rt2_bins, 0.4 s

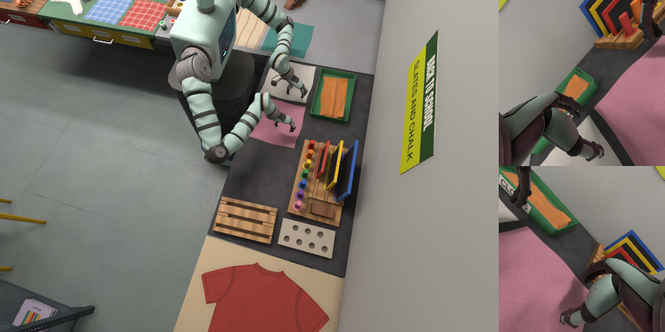R 402 -188 60, 1 0 -100, 100 -2 1, 59, tips 12 3 104, 18 75 105, 3 75 105. L 412 7 62, 1 0 -100, -100 2 -1, 59, tips 13 -4 105, 18 -75 106, 3 -75 106. Base. Camera 467 -766 1049, -16 32 -93, 96 29 -6

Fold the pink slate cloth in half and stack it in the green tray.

0 98 104 111 128 128 128 66 128 128 128 128 128 128 128 128 128 96 103 109 128 128 128 66 128 128 128 128 128 128 128 128 128 128 128 128
